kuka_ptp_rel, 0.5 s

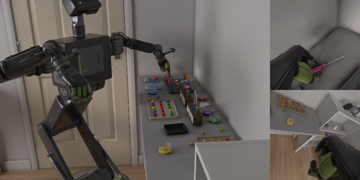R joints 82 80 -58 132 81 -81 43, 388 -284 240, 1 1 -100, 99 16 1, 13, tips 17 27 106, 18 67 107, 7 44 74, -10 40 66, -21 39 60. L joints 94 139 -110 90 57 -54 91, 4 764 22, 29 1 -96, 48 -86 14, 11, tips 15 -28 125, 15 -65 126, 7 -44 71, -10 -40 64, -21 -39 59. Torso joints 374. Base. Camera 1296 -906 660, -66 67 -34, 72 69 -4

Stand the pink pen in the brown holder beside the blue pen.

R: GRIP(13.1)
L: PTP_REL {A1 -3.14, A2 0.72, A3 5.12, A4 1.61, A5 3.06, A6 -2.72, A7 -1.70}
L: GRIP(10.9)
L: SET_middle({middle_x 0.1, middle_y 0.6, middle_z 2.2})
L: SET_ring({ring_x 0.0, ring_y -0.1, ring_z 1.2})
